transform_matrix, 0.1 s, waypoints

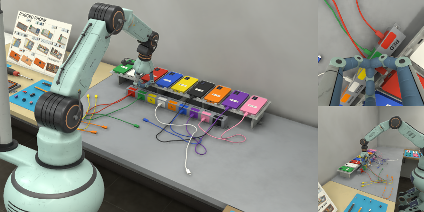R 560 55 81, -4 16 -99, 100 0 -4, 0, tips 0 -7 132, 7 2 133, -7 2 133. Base. Camera -874 -842 1019, 74 41 -53, 48 -87 0
matrix: 0.001 0.999 -0.035 0.560 0.987 0.004 0.159 0.055 0.159 -0.035 -0.987 0.081; gripper: 0.000; thumb: 0.000 -0.007 0.132; index: 0.007 0.002 0.133; middle: -0.007 0.002 0.133
base: 0.000 0.000 0.000

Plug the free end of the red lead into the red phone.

matrix: 0.008 1.000 -0.024 0.560 0.986 -0.004 0.166 0.056 0.166 -0.025 -0.986 0.081; thumb: 0.000 -0.001 0.128; index: -0.003 -0.002 0.126; middle: 0.004 -0.002 0.126
